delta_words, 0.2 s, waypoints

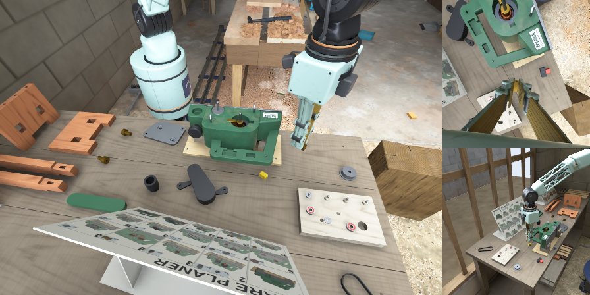R 198 434 383, 2 100 -2, 69 0 73, 11. Camera 582, -3 77 64, 100 4 0

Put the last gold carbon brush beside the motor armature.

R left 44 up 23 away 24 tipaway 1 ccw 11 tipleft 1 close 11
